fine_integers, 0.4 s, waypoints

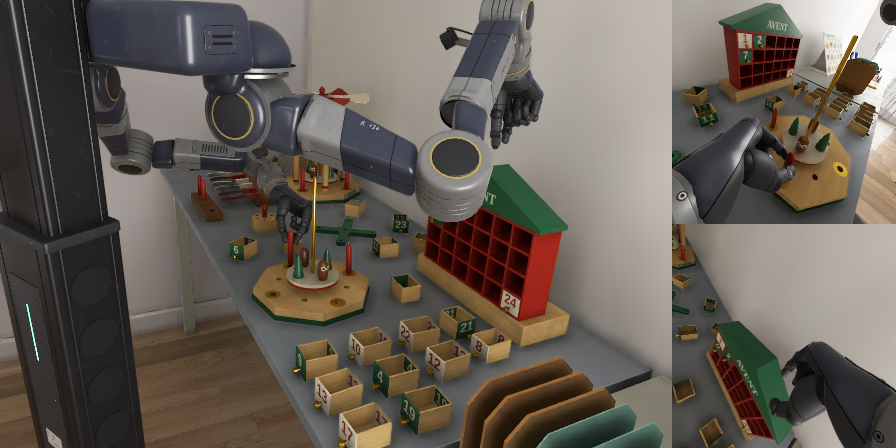R 483 -451 372, 0 0 -100, 100 0 0, 22, tips 15 21 124, 15 73 126, 7 43 74, -10 40 66, -21 39 59. L 381 -41 95, -64 -35 -69, -49 87 1, 2, tips 15 -34 124, 16 -58 126, 7 -45 65, -10 -42 58, -22 -41 52. Base. Camera -473 -745 568, 77 52 -37, 57 -82 4
48313,-45095,37208,22193,22226,13,2227,1485,2083,12422,1500,7298,12562,655,4322,7377,-973,4022,6574,-2144,3880,5925,38129,-4127,9535,5978,-22653,2395,210,1488,-3444,12412,1566,-5821,12616,681,-4488,6509,-1030,-4221,5792,-2170,-4098,5201,0,0,0

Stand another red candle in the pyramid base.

48308,-45089,37204,22193,22227,11,2250,1495,2091,12423,1554,7291,12483,652,4331,7397,-978,4018,6545,-2122,3882,5929,38125,-4022,8415,5946,-22733,2498,0,1570,-4108,12205,1678,-5040,12390,679,-4488,6522,-1019,-4177,5728,-2126,-4083,5231,0,-3,1
